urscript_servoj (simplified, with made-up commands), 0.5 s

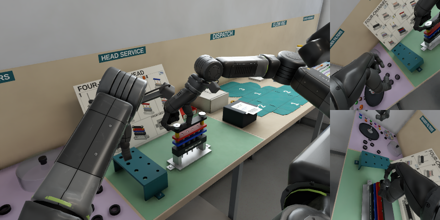R joints 114 26 -90 95 98 -58 11, 504 25 995, 0 1 -100, 50 87 1, 7, tips 21 32 106, 22 63 107, 6 45 63, -10 43 55, -22 42 50. L joints 121 69 -80 120 88 -85 43, 441 269 1054, 0 0 -100, -99 17 0, 16, tips 17 -25 106, 17 -69 107, 6 -43 74, -10 -41 66, -22 -39 60. Torso joints 200. Base. Camera 3 489 1390, 70 -58 -43, -65 -76 -4
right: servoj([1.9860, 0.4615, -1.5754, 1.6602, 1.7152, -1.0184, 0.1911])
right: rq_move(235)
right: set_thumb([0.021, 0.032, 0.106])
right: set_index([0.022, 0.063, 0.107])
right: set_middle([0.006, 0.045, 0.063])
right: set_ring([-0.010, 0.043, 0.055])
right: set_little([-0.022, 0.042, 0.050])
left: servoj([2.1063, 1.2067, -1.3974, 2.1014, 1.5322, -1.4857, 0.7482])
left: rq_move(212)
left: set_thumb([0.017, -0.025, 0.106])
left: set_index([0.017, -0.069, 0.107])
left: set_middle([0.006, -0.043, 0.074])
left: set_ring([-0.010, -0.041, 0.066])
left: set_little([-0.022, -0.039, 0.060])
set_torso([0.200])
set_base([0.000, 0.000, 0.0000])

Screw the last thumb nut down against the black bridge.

right: servoj([1.9922, 0.4655, -1.5831, 1.6564, 1.7041, -1.0246, 0.2168])
right: rq_move(255)
right: set_thumb([0.024, 0.043, 0.101])
right: set_index([0.020, 0.053, 0.102])
right: set_middle([0.006, 0.044, 0.063])
left: servoj([2.1077, 1.1973, -1.3984, 2.1020, 1.5294, -1.4891, 0.7569])
set_base([0.000, 0.000, 0.0004])
